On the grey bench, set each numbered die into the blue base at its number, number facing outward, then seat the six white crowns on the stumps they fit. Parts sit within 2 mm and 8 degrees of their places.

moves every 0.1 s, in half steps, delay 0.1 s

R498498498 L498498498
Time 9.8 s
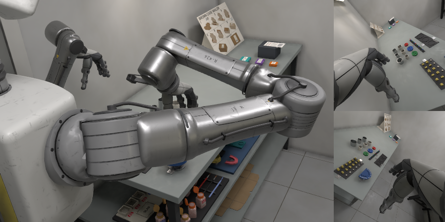C529 R497634483500600500549500587104t509490633i525612635m507613635r489613631e558593415 L423631559500600500451500413104t509510633i525388635m507387635r489387631e374650502

B503497503
B512488511
B524477522
B533467531
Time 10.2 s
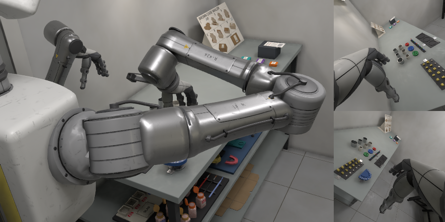C529 R498633487501600500546500589104t509490633i525612635m507613635r489613631e563593422 L422631560500600500453500411104t509510633i525388635m507387635r489387631e376650503

B539462536
B540462536
B536465533
B527473526
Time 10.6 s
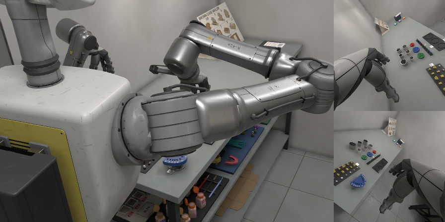C529 R512634504499600500537501593104t509490633i525612635m507613635r489613631e580593444 L429631569499600500463499407104t509510633i525388635m507387635r489387631e386650505

B516484516
hold
B500496503
B499491507
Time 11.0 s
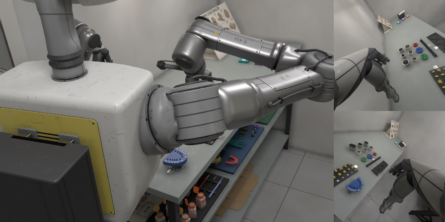C529 R512634507500600500534500594104t509490633i525612635m507613635r489613631e584593451 L427631570500600500466500406104t509510633i525388635m507387635r489387631e388650506

B500484513
B501478517
B501473520
B501468524
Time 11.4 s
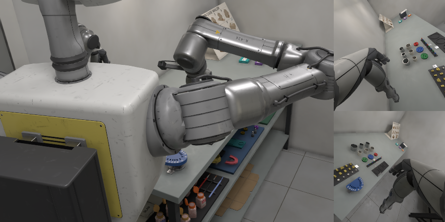C529 R516634508500600500530500595104t509490633i525612635m507613635r489613631e590593454 L428631567500600500470500405104t509510633i525388635m507387635r489387631e391650500

B502463529
B502458533
B502453537
B502448539
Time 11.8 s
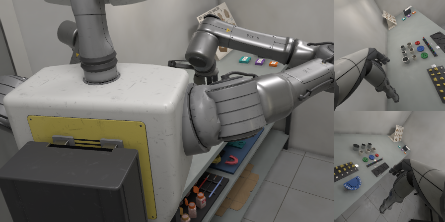C529 R521634509500600500521500598104t509490633i525612635m507613635r489613631e600593463 L427631559500600500479500402104t509510633i525388635m507387635r489387631e398650490

B503444543
B503441546
B504437549
B504434550
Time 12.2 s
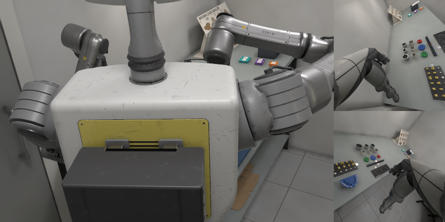C529 R529634512500600500508500600104t509490633i525612635m507613635r489613631e614593476 L430631549500600500492500400104t509510633i525388635m507387635r489387631e410650477

B505431553
B505430555
B505428557
B504425558
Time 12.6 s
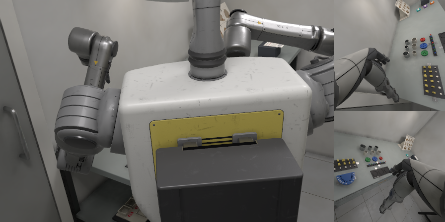C529 R538634517500600500492500600104t509490633i525612635m507613635r489613631e627593495 L435631538500600500508500400104t509510633i525388635m507387635r489387631e426650463

B505424558
B505424559
B505424559
B505423559
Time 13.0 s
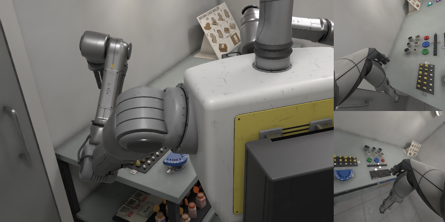C529 R547634523500600500475500597104t509490633i525612635m507613635r489613631e638593518 L442631526500600500525500403104t509510633i525388635m507387635r489387631e445650451

B506424558
B505426558
B505428557
B505429555
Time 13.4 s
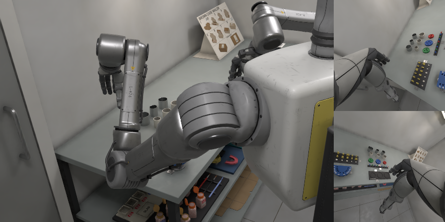C529 R555634532500600500459500591104t509490633i525612635m507613635r489613631e645593541 L450631517500600500541500409104t509510633i525388635m507387635r489387631e466650443

B505430553
B504434551
B503437549
B503441546
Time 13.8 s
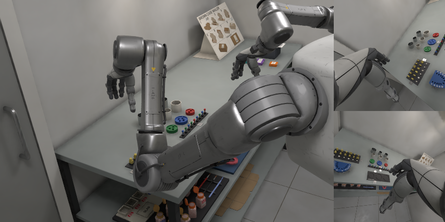C529 R560634540500600500445500584104t509490633i525612635m507613635r489613631e648593563 L459631510500600500554500416104t509510633i525388635m507387635r489387631e486650439

B503444543
B503448540
B502453537
B502457533
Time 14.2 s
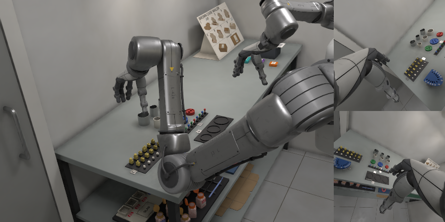C529 R563634547500600500436500577104t509490633i525612635m507613635r489613631e648593580 L467631505500600500564500423104t509510633i525388635m507387635r489387631e502650438

B502462529
B502468525
B501473522
B500478517
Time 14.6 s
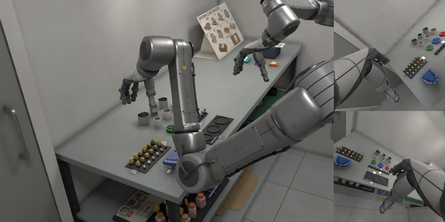C529 R565634552500600500430500571104t509490633i525612635m507613635r489613631e647593592 L472631502500600500570500428104t509510633i525388635m507387635r489387631e512650438

B500483513
B500489508
B500495504
hold
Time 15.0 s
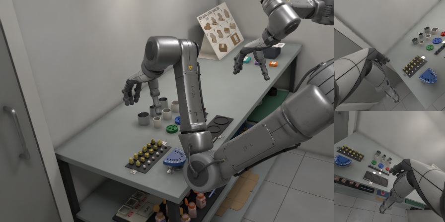C529 R566634554500600500428500570104t509490633i525612635m507613635r489613631e646593595 L474631501500600500572500430104t509510633i525388635m507387635r489387631e516650439

hold
hold
hold
hold
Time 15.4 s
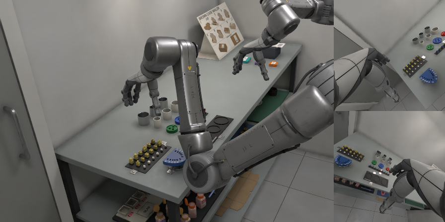C529 R565634553500600500428500570104t509490633i525612635m507613635r489613631e646593595 L473631501500600500572500430104t509510633i525388635m507387635r489387631e516650439

hold
Li499500500m500504500
Li497500500m499525496r499517501
Li494500500m499554477r499546491
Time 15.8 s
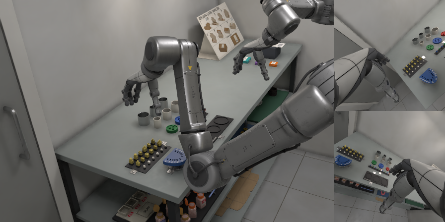C529 R565634553500600500428500570104t509490633i525612635m507613635r489613631e646593595 L473631501500600500572500430102t509510633i524387635m506397635r488392632e516650439

Li493500500m500555459r500565460
Lm501532455r501547444
Lm501511474r502519455
Lm501503490r501502480
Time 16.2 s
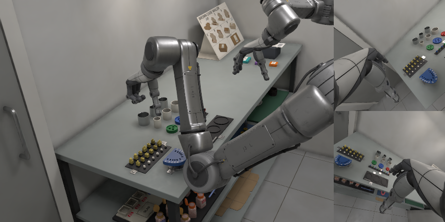C529 R565634553500600500428500570104t509490633i525612635m507613635r489613631e646593595 L473631501500600500572500430074t509510633i517389635m506451586r489457578e516650439

Lm500502494r501500494
R502498498 Lt500497501i499501501
R509498506 L499506504t501494501i499505501m500500497
R519498516 L496518509500498500500t502491501i500508501
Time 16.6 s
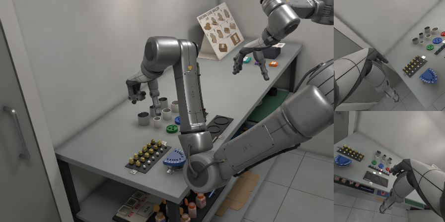C529 R566634554500600500428500570104t509490633i525612635m507613635r489613631e647593596 L473631501500600500572500430068t509507634i516392635m507453581r490457572e516650439

R539498537 L494542521500494500500t502490500i500509500
R558498555 L490564531500492500500t501491500i500510500
R572500568 L489582534500490500500t502491500i500509500
R577500573 L491592533502488502500t500494500i500507500m500500499r499500499
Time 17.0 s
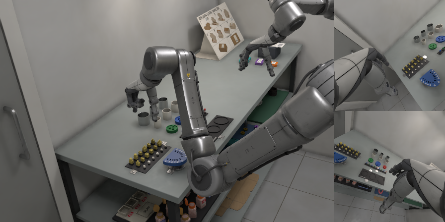C529 R576634564500600500428500569104t509490633i525612635m507613635r489613631e666589597 L470644507501600499575499434050t511495634i516404636m507453580r490457572e520655438

R570498566 L490598527502486502500t500502500i500499500m500500499
R556496553 L492598521502486502500t500501500i500500499m500499500
R537498536 L490596516502486500500t500499500i500502500m500500501
R522498523 L493594513502488500500t501480499i501520499m500500498r500499498
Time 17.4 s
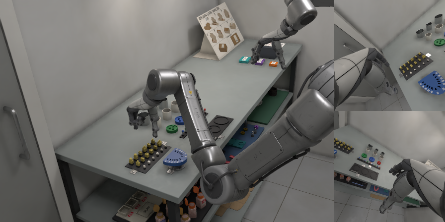C529 R588634576500600500428500569104t509490633i525612635m507613635r489613631e686584595 L468664512501600500581499442048t511494634i516407635m507453580r489457571e528661436

R510498510 L494586509500490502500t500501499i500501500m500501500r501500500
R504498501 L496572507500492502500t500502500
L499550504502494500500t499504500i499494500m500500501
L500530500t500501500i500497500r500500501
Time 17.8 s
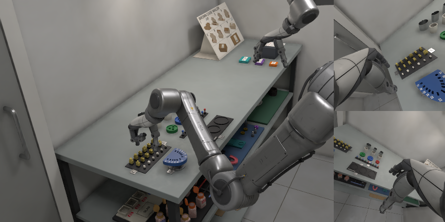C529 R589634578500600500428500570104t509490633i525612635m507613635r489613631e689583594 L467680515501600500585499447042t512490634i516410635m507453580r490457571e534665435

L498514498
hold
hold
hold
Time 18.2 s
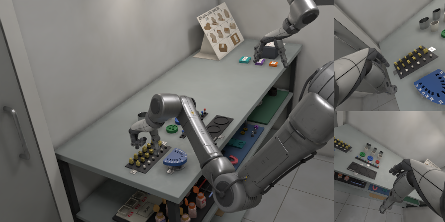C529 R589634578500600500428500570104t509490633i525612635m507613635r489613631e689583594 L467682515500600500585500447044t512490634i516408635m507453580r490457572e534666434

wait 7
R501496496 L501498496
R501496494
L501498496
L501498496
hold
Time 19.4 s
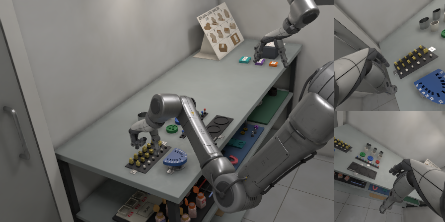C529 R589634578500600500428500570104t509490633i525612635m507613635r489613631e689583594 L467681514500600500585500447044t512490634i516408635m507453580r490457572e534666434

Lt500501500i500501500
L495502505t500497500i500505500
L488508518t501494500i500508500
L473516541t502491500i500510500
L460526563t502491500i500510500
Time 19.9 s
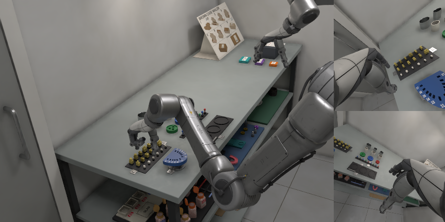C529 R589633578500600500428500570104t509490633i525612635m507613635r489613631e689583594 L464683519500600500585500447034t513485634i516416635m507453580r490457572e533664438

L452534574t501492500i500511500
L452538574t501493500i500511500
L461542559t501492500i500511500
L476546538t501491500i500505500
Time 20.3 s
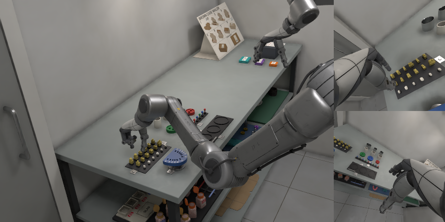C529 R589634578500600500428500570104t509490633i525612635m507613635r489613631e689583594 L455692534501600499585499447017t514475634i516430636m507453580r490457572e528656451

L489542516t501490500i500504500
L497528504t500494498i501510497m500500499r500500499
L501516496t500501500i500501500m500500501r499500500
L501506496t500500501
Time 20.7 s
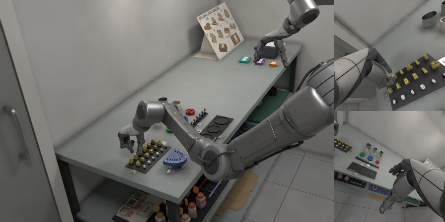C529 R590633578500600500428500570104t509490633i525612635m507613635r489613631e689583594 L453699536500600500585500447005t516467633i517438634m507453580r489457571e528655453

Lt500496499i500503499m500499500
L500498498500500502500t502480494i503519493m500500497r500499497
Lt500499500i500498500m500500499r501500500
Lt500497500i500500501r501500500
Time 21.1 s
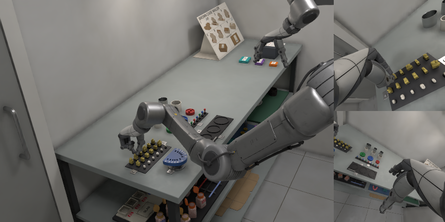C529 R589634578500600500428500570104t509490633i525612635m507613635r489613631e689583594 L453699536500600500585500447000t517458632i518444632m507453579r489456570e529655453

Lt498507502i498490503m500500502r500500502
Lm500500501
hold
L500504498
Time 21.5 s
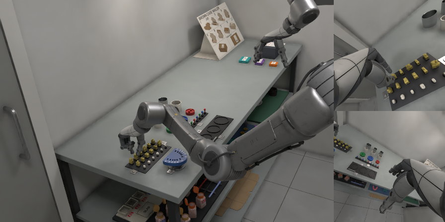C529 R589634578500600500428500570104t509490633i525612635m507613635r489613631e689583594 L453699536500600500585500447005t516465634i517435635m507453580r489456572e529655453

L500512498
L500516498
L501516496
L501510496
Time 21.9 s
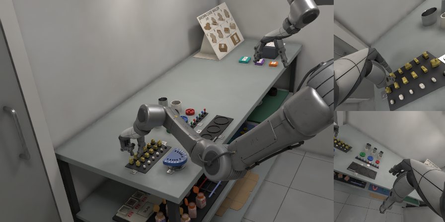C529 R589634578500600500428500570104t509490633i525612635m507613635r489613631e689583594 L453702536500600500585500447006t516465634i517434635m507453580r489456572e529655453

hold
hold
hold
Lt500497500i500504500
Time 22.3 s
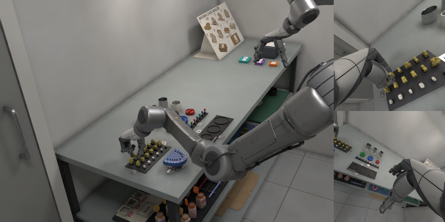C529 R589634578500600500428500570104t509490633i525612635m507613635r489613631e689583594 L453703536500600500585500447006t516465634i517434635m507453580r489456572e529655453

hold
Lt501497500i501505500
Lt500498500i500503499r500500499
Lt500494498i501506497m500500497r500500497
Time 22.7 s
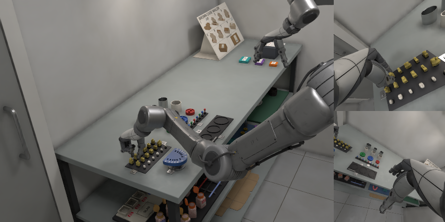C529 R589634578500600500428500570104t509490633i525612635m507613635r489613631e689583594 L453703536500600500585500447003t516464634i517437636m507453580r489456572e529655453

Lt500494498
Lt501492498i501507498m500500496r500500497
Lm500500497r500500497
L500488498t500493498m500500497r500500497
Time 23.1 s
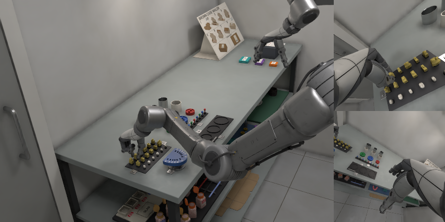C529 R589634578500600500428500570104t509490633i525612635m507613635r489613631e689583594 L453703536500600500585500447002t516463634i517437635m507453576r489456567e529655453

L500476498t500493498m500500497r500500497
L503462496500508500500
L505456495500520498500t500493498m500500497r500499497
L508454493500528498500e474492476
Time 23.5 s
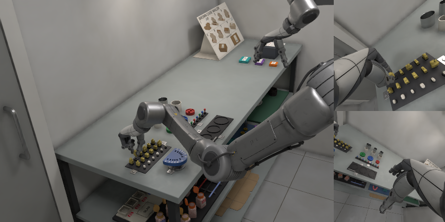C529 R589634578500600500428500570104t509490633i525612635m507613635r489613631e689583594 L453696536500600500581500442002t516463634i517437635m507452573r489456564e528655451

L512458490500534500500t500493498m500500497r500499498e473492472
L517466487500538500500
L521470488500538498500
L525478487500538498500
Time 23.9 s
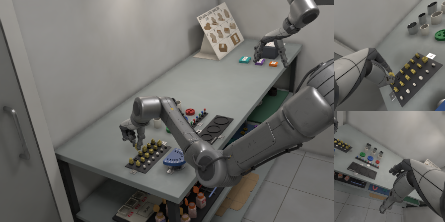C529 R589634578500600500428500570104t509490633i525612635m507613635r489613631e689583594 L457689534499600500564500423002t516463634i517437635m507452570r489455562e523655445

L528482483500538498500
L530488484500538498500
L530490484500538498500
L530494484500536498500
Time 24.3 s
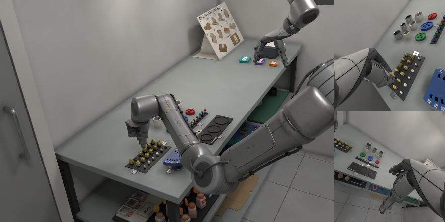C529 R589634578500600500428500570104t509490633i525612635m507613635r489613631e689583594 L463686532499600500541500409002t516463634i517437635m507452570r489455562e520655438

L530496482500536498500
L530496482500538498500
L530496484500538498500
L530498484500538498500
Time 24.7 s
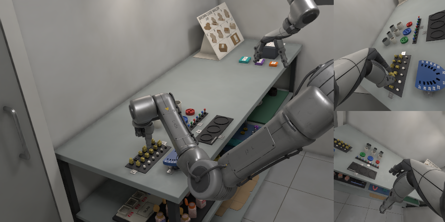C529 R589634578500600500428500570104t509490633i525612635m507613635r489613631e689583594 L469686529499600500515500401002t516463634i517437635m507452570r489455562e517654432

L532498484500538498500
L532498482500538498500
L532500482500536498500
L532500482500536498500
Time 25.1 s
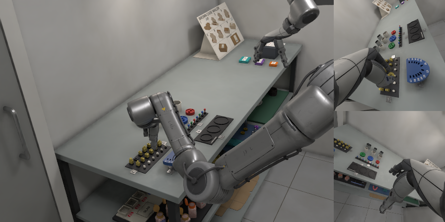C529 R589634578500600500428500570104t509490633i525612635m507613635r489613631e689583594 L476686526499600500487500401002t516463634i517437635m507452570r489455562e515652428

L532500482500538498500
L534504483498538498500
L534508483498536500500
L528516485500530500500
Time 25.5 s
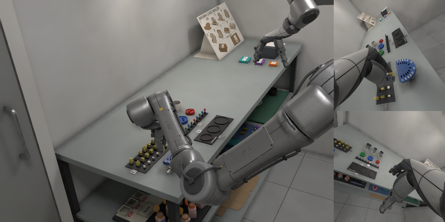C529 R589634578500600500428500570104t509490633i525612635m507613635r489613631e689583594 L483687522499600500461500408002t516463634i517437635m507452570r489455562e513651426

L519524490500524498500
L508526493500514498500
L503522496
L500514498
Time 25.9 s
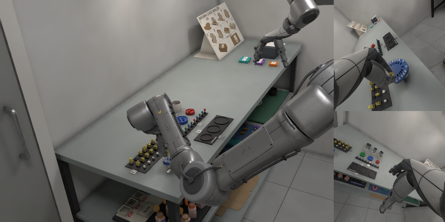C529 R589634578500600500428500570104t509490633i525612635m507613635r489613631e689583594 L485692521500600500451500413002t516463634i517437635m507452570r489455562e513651426

hold
hold
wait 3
L500498500498498502500
L500500500
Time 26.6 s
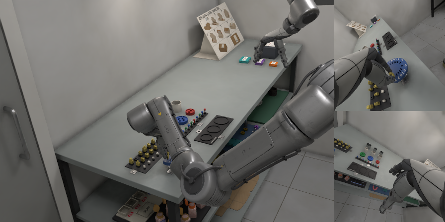C529 R589634578500600500428500570104t509490633i525612635m507613635r489613631e689583594 L485693521500600500451500413002t516463634i517437635m507452570r489455562e513651426

L502502498500498500500
L502504498
L500506498
L500508498
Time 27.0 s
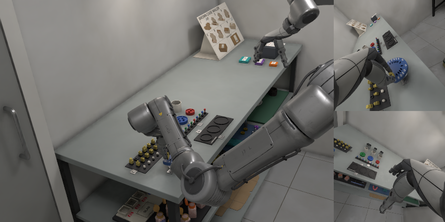C529 R589634578500600500428500570104t509490633i525612635m507613635r489613631e689583594 L485693522500600499452499412002t516463634i517437635m507452570r489455562e514651427

L500508498
hold
hold
hold
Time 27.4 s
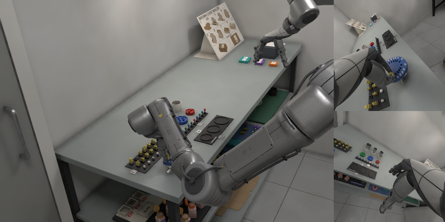C529 R589634578500600500428500570104t509490633i525612635m507613635r489613631e689583594 L485695522500600499452499412002t516463634i517437635m507452570r489455562e514652427

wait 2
Lt500496499i500503499
Lt500501500i500501500
Li500499500
hold
Lt500501500i500499500
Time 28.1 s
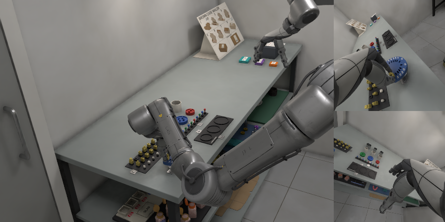C529 R589634578500600500428500570104t509490633i525612635m507613635r489613631e689583594 L485695522500600499452499412005t516465634i517436636m507452570r489455562e514652427

Li500499500
Lt500503500i500497500
hold
Lt500501500i499497500m500501503r500501503
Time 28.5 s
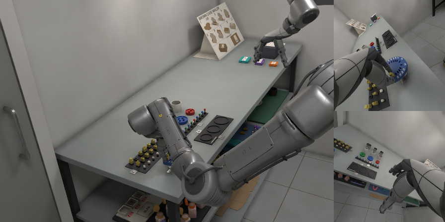C529 R589634578500600500428500570104t509490633i525612635m507613635r489613631e689583594 L485695522500600499452499412008t516467634i517434635m507452570r489455562e514652427

Lm500502504r500501506
L502492498m500500507r500501506
L502480498r500501505
L498470500500492500500m499499505r500500503
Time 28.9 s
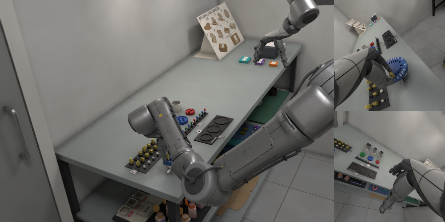C529 R589634578500600500428500570104t509490633i525612635m507613635r489613631e689583594 L485693522500600499452499412009t516467634i516432636m507453577r489457569e514651427

L491470504500478500500r500500502
L486478509500468500500t500499500i500502500m500500502
L483484513500462500500t500495499i501506499m500500499r500500499
L481492514500462500500t500499500i500502500m500500501r500500501
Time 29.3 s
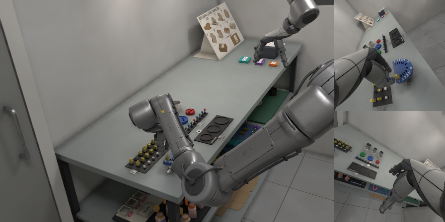C529 R589634578500600500428500570104t509490633i525612635m507613635r489613631e689583594 L482689524500600499472499404006t516466634i517434635m507453579r489457570e515652426

L480496516502462500500t500498500i500502500r500500501
L480500516502462500500t500501500i500498500
L481500514500460502500
L481502512500460502500t500501500
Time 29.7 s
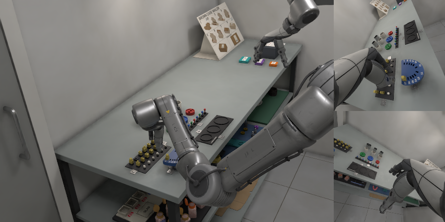C529 R589634578500600500428500570104t509490633i525612635m507613635r489613631e689583594 L477689527501600499500499400005t516465634i517434635m507453580r489457571e518655429

L483502513502462502500
L483502513502462502500
L483504515500462502500
L483504515500460500500
